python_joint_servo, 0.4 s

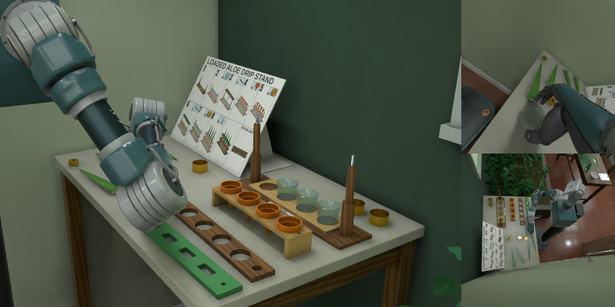R joints 24 36 -65 129 52 -69 -23, 256 47 54, 0 -1 -100, -11 99 -1, 64, tips 16 8 124, 24 87 126, 6 86 126, -10 41 66, -22 39 59. Torso joints 770. Base. Camera -91 -1174 595, 43 83 -35, 89 -46 1
arm.servo_j([0.419, 0.631, -1.127, 2.255, 0.903, -1.209, -0.397])
arm.gripper.move(0.064)
arm.move_thumb(0.016, 0.008, 0.124)
arm.move_index(0.024, 0.087, 0.126)
arm.move_middle(0.006, 0.086, 0.126)
arm.move_ring(-0.010, 0.041, 0.066)
arm.move_little(-0.022, 0.039, 0.059)
torso.move(0.770)
base.move(0.000, 0.000, 0.000)

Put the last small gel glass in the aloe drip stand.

arm.servo_j([0.403, 0.632, -1.138, 2.223, 0.890, -1.177, -0.424])
arm.gripper.move(0.051)
arm.move_thumb(0.015, 0.015, 0.124)
arm.move_index(0.024, 0.080, 0.126)
arm.move_middle(0.006, 0.078, 0.126)
arm.move_little(-0.021, 0.039, 0.059)
